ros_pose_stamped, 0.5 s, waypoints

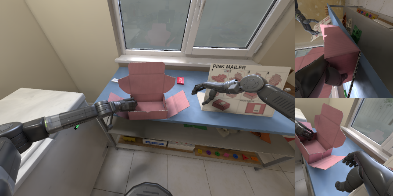R 571 -230 143, 1 34 -94, 80 56 21, 63, tips 15 8 124, 21 85 125, 4 86 125, -12 85 122, -27 88 109. L 579 168 34, 80 7 -60, -9 100 -1, 0, tips 13 -41 123, 20 -52 125, 3 -52 124, -12 -51 121, -29 -50 109. Base. Head 6 38. Camera 126 8 544, 72 8 -69, 11 -99 -1
right_pose: {position: {x: 0.5712, y: -0.2297, z: 0.1431}, orientation: {x: -0.444, y: -0.879, z: -0.158, w: 0.075}}
right_gripper: {position: 0.0626}
right_thumb: {thumb_x: 0.0153, thumb_y: 0.0079, thumb_z: 0.1239}
right_index: {index_x: 0.0209, index_y: 0.0853, index_z: 0.1253}
right_middle: {middle_x: 0.0041, middle_y: 0.0857, middle_z: 0.1252}
right_ring: {ring_x: -0.0121, ring_y: 0.0854, ring_z: 0.1220}
right_little: {little_x: -0.0270, little_y: 0.0883, little_z: 0.1095}
left_pose: {position: {x: 0.5792, y: 0.1680, z: 0.0336}, orientation: {x: -0.043, y: 0.894, z: 0.018, w: 0.446}}
left_gripper: {position: 0.0000}
left_thumb: {thumb_x: 0.0132, thumb_y: -0.0406, thumb_z: 0.1227}
left_index: {index_x: 0.0199, index_y: -0.0525, index_z: 0.1254}
left_middle: {middle_x: 0.0030, middle_y: -0.0516, middle_z: 0.1241}
left_ring: {ring_x: -0.0122, ring_y: -0.0506, ring_z: 0.1207}
left_little: {little_x: -0.0290, little_y: -0.0499, little_z: 0.1094}
base: {forward: 0.0000, left: 0.0000, turn_left: 0.000}
head: {pan: 0.106, tilt: 0.664}

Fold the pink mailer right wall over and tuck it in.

right_pose: {position: {x: 0.5861, y: -0.2168, z: 0.0970}, orientation: {x: -0.432, y: -0.881, z: -0.175, w: 0.082}}
right_gripper: {position: 0.0631}
right_thumb: {thumb_x: 0.0154, thumb_y: 0.0077, thumb_z: 0.1239}
right_index: {index_x: 0.0214, index_y: 0.0853, index_z: 0.1252}
right_middle: {middle_x: 0.0037, middle_y: 0.0858, middle_z: 0.1251}
right_ring: {ring_x: -0.0121, ring_y: 0.0856, ring_z: 0.1220}
right_little: {little_x: -0.0270, little_y: 0.0884, little_z: 0.1095}
left_pose: {position: {x: 0.5772, y: 0.1692, z: 0.0212}, orientation: {x: -0.039, y: 0.892, z: 0.018, w: 0.450}}
left_thumb: {thumb_x: 0.0207, thumb_y: -0.0777, thumb_z: 0.1001}
left_index: {index_x: 0.0193, index_y: -0.0296, index_z: 0.1136}
left_middle: {middle_x: 0.0046, middle_y: -0.0418, middle_z: 0.1185}
left_ring: {ring_x: -0.0121, ring_y: -0.0467, ring_z: 0.1189}
left_little: {little_x: -0.0272, little_y: -0.0479, little_z: 0.1086}
